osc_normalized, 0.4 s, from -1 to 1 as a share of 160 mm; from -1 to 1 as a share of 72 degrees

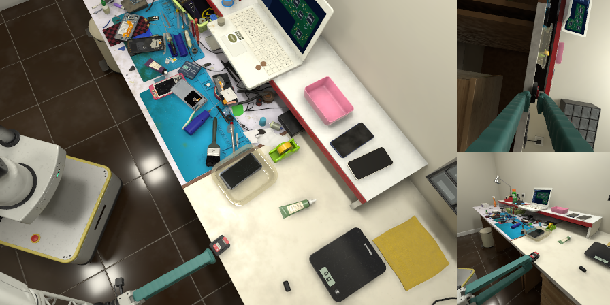R 973 -70 8, 72 70 1, -4 2 100, 18. Camera 1048 -115 1179, -8 35 -93, 96 27 1

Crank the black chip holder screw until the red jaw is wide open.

[-0.005, 0.002, -0.026, 0.286, 0.352, 0.002, 0.81]
